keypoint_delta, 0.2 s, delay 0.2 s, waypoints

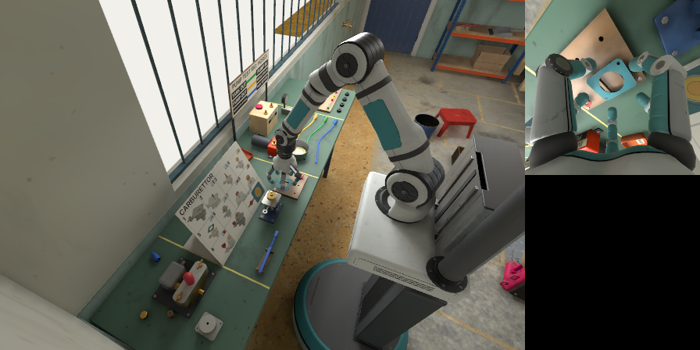R 84 888 805, 1 100 0, -90 1 43, 85, tips 0 -50 147, 48 -16 146, 30 41 146, -30 41 146, -48 -15 147. Base. Camera 935, -1 73 68, 100 1 0

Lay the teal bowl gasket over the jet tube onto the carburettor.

R500512500500500501500500499t500501500i500500500m500500500r500500500l501500500 B500500500
